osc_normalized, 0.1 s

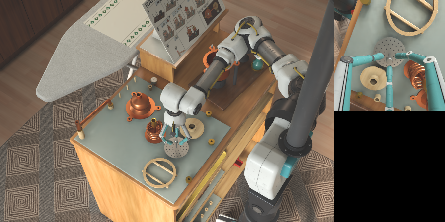R 428 -79 80, 0 0 -100, 100 -1 0, 30, tips 0 -22 200, 19 11 199, -18 11 199. Base. Camera -146 678 1615, 37 -45 -81, -81 -58 -4

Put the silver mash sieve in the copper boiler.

[0.000, 0.000, 0.000, 0.000, 0.000, 0.000, 0.74, 0.000, 0.013, 0.000, -0.013, -0.006, 0.000, 0.013, -0.006, 0.000, 0.000, 0.000, 0.000]
